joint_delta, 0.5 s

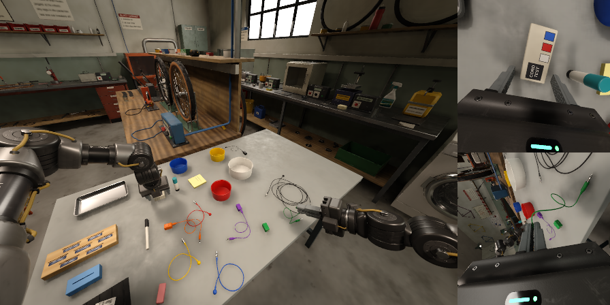R joints 91 60 -121 122 2 -4 -15, 519 -174 130, 45 78 -43, -21 -37 -90, 4. L joints 100 49 -123 101 -63 -18 -2, 553 436 27, 27 21 -94, 61 -79 0, 74. Torso joints 738. Base. Camera 137 17 603, 81 16 -56, 19 -98 0

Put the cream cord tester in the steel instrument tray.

R499500500499501500499496 L493499496494511497495460 B500500500
